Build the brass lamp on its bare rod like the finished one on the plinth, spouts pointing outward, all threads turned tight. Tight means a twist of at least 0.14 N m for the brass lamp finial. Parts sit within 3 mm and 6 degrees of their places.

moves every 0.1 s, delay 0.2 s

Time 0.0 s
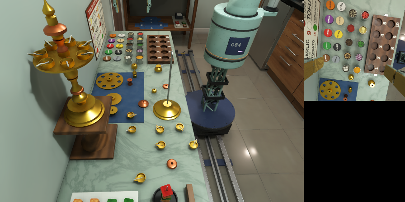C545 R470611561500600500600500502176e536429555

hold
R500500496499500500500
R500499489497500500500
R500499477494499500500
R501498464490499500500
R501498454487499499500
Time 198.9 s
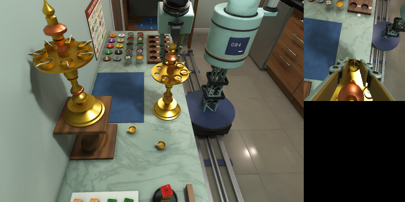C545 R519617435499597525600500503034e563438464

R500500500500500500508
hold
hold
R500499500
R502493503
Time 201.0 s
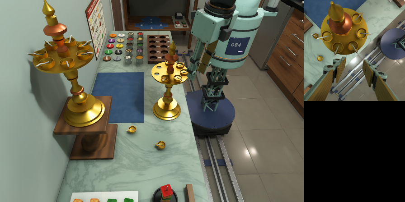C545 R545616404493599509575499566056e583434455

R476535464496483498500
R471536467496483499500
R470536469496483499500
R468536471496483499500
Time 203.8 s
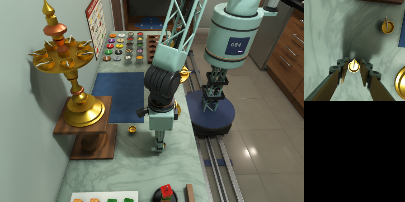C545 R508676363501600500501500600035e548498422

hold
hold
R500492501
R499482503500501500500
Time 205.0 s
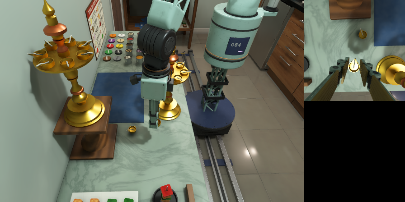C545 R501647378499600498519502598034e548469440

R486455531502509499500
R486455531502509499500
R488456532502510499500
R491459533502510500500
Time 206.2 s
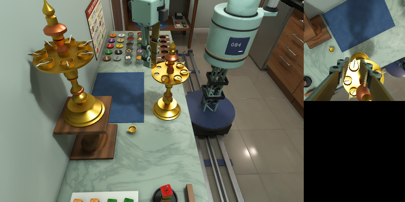C545 R501610425499600498557502582034e557433477

R505508505
hold
hold
R500502499
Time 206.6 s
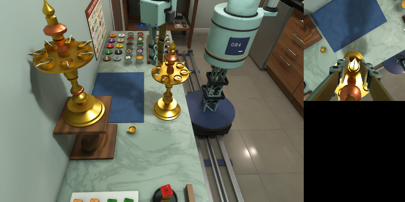C545 R506614430500600499561500580034e557434477

R500505499
R500506500
R500506500
R500505500
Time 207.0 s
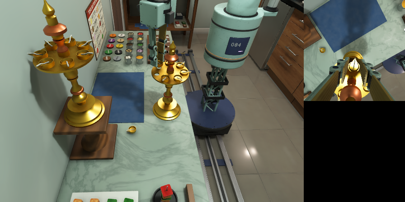C545 R506615430501600500560499580034e556435476

R500505500
hold
hold
hold
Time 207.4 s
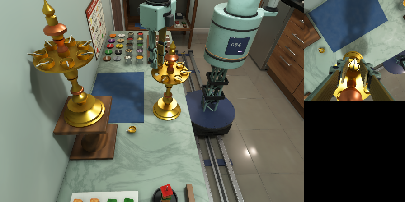C545 R506618430501600500560500580034e555436475

hold
R500500500500501500510
R500500500500501501508
hold
hold
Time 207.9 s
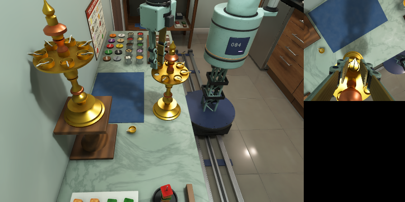C545 R506618430501600500561500579042e555436475

R499498500500499500500
R496491501
R493484501500497500500
R489480497500493500500
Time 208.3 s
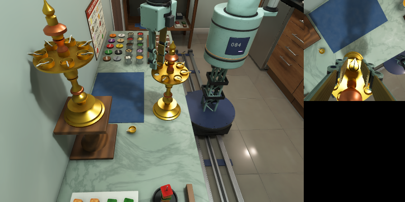C545 R505617430500600500561500580043e556435476

R485483492501490501513
R481491485502488501500
R479503478501485502500
R475517471501483502500
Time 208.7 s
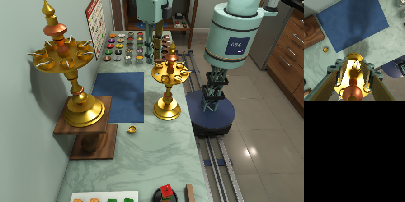C545 R500609428499600500551500586049e556434477

R475527468501482503500
R478536468500481503500
R484539470499481504500
R487541470499481504500
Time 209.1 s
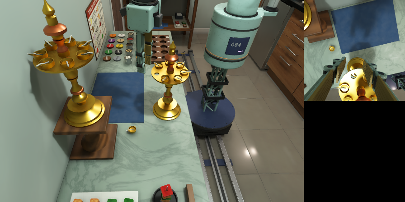C545 R491615417498600502531499595056e550443469

R489543469499481504500
R489544469498481504500
R489544469497481505500
R489545469497481505500
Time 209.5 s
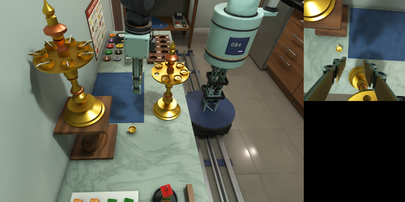C545 R484635402494600502498498600056e542462453

R490545469497482504500
R491541472497484504500
R492536477497486503500
R494528485497491503500
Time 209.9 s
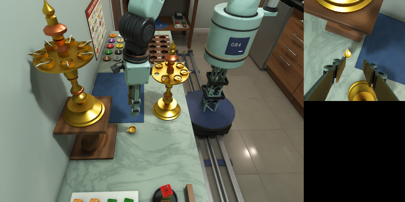C545 R479652391490600499474499597056e538475445

R497519493498496502500
R500508498
hold
hold
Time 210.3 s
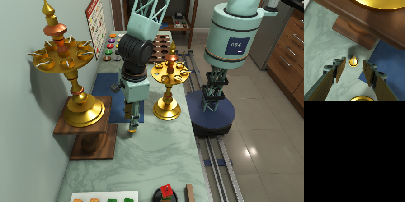C545 R477664384488599496461499592056e535486439

R500500500
R500503500
R499507500500499500500
R499512500500498500500
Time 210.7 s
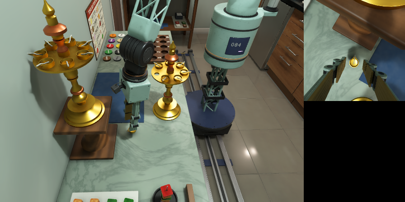C545 R477665383488599495461500592056e535486439

R498519499500498500500
R498522499499498500500
R498519499
R499511500500499501460
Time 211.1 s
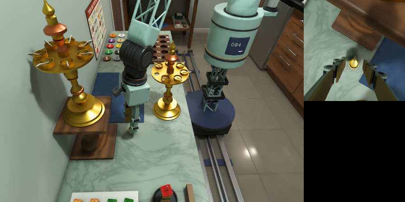C545 R476670383488599495459500591056e533490438

R500506500500500501460
R500504500500500500460
R500501500500500500460
R500500500500500500460
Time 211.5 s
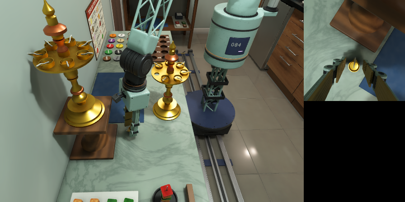C545 R476676383487599495457500590055e532494437

R500500500500500500490
R499500500500500500490
R500500500500500500490
hold
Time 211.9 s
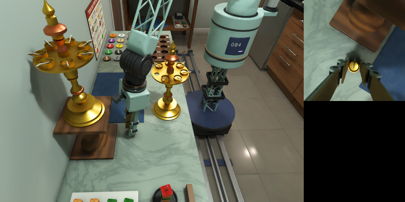C545 R476676383488599495457500590035e532495436

hold
hold
R500493500
R501484501
R503471505500501500500
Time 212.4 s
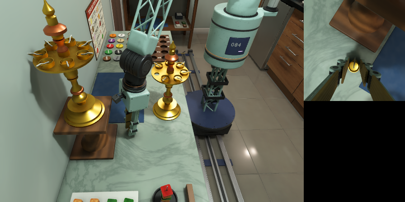C545 R476676383488599495457500590034e532495436

R505462509500502500500
R508455513500503500500
R509453516501504499500
R510453517501504499500
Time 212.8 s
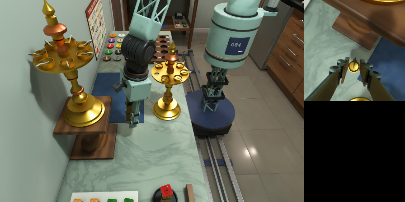C545 R478660387486599493460501591034e536480442

R510452517501504499500
R511452518502504499500
R511453518502504499500
R511454518502504499500
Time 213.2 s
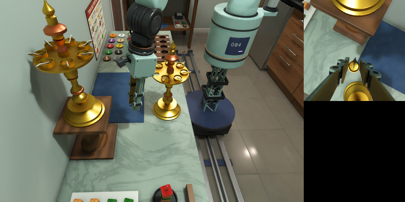C545 R483639394485599494465501594034e544461451

R512454518501504499500
R513457519501504499500
R515462519502503498500
R519473519502503498500
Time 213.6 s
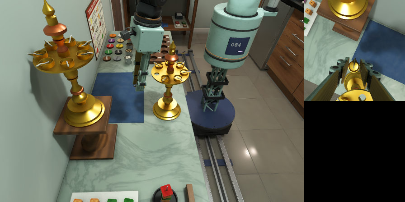C545 R488619402485599494470501595034e553445462

R523484520502503498500
R526493520501503498500
R527500520
R520507515501501498500
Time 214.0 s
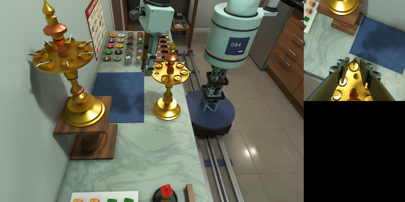C545 R496611410486599495474501596034e559438468

R511509508
R504506503
R501502500
hold
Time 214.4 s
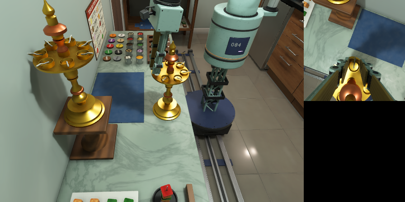C545 R504614415487599496475500597034e562435469

hold
R500502500
R499504500
R499506500
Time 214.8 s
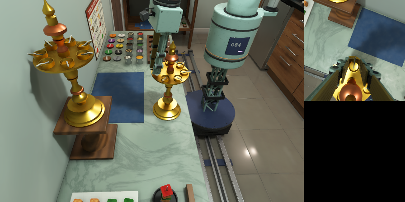C545 R504614415488599497475500597034e562435469

R500506500
R500506500
R500506500
hold
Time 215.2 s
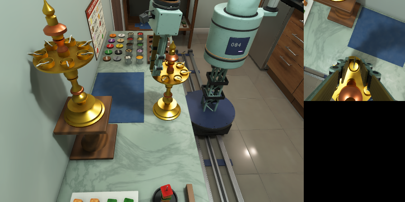C545 R503616415488599497475500597034e561436468

R500501500
hold
hold
R500501500500500500510
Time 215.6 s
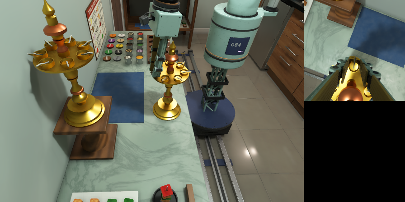C545 R503617415488599497475500597034e560437468

R500501500500500500508
hold
hold
R499498500
R496492500
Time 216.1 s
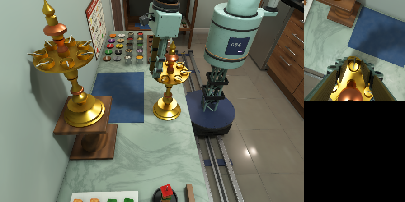C545 R503618415488599497475500597043e560437467

R492485498
R485477496
R478471494500501500527
R468467493
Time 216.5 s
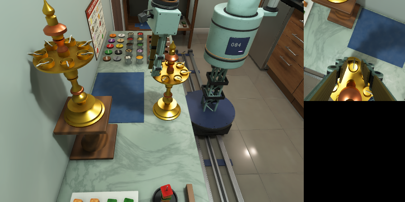C545 R501613414487599497475500597043e561435470

R461467493
R459469493
R462471493
R472478494
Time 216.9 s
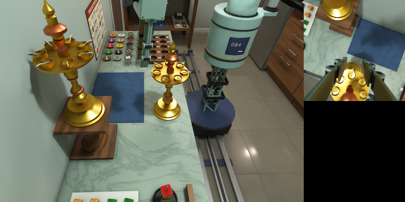C545 R486599412488599497476500597063e558434474

R481486496
R491494498
R497498499
hold
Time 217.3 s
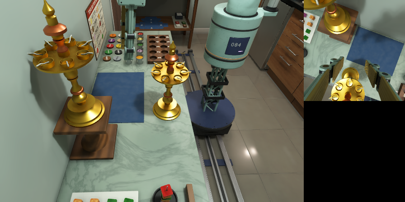C545 R475590409488599497476500597070e555435476

R500500500
hold
hold
hold
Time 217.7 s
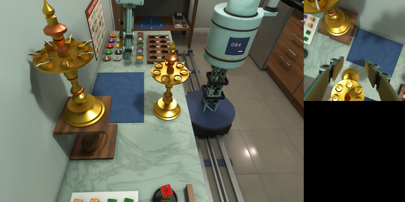C545 R475590409487599497476500597070e556435476

hold
hold
hold
hold
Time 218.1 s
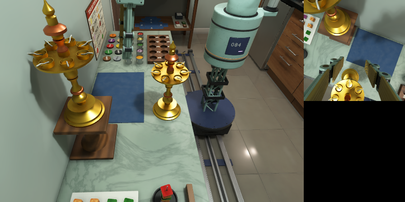C545 R475590409487599497476500597070e556435476

hold
hold
hold
hold
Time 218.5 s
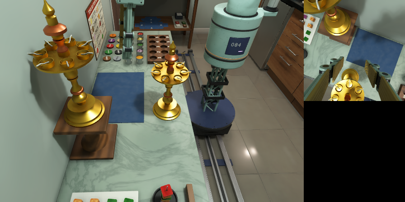C545 R475590409487599497476500597070e556435476

done
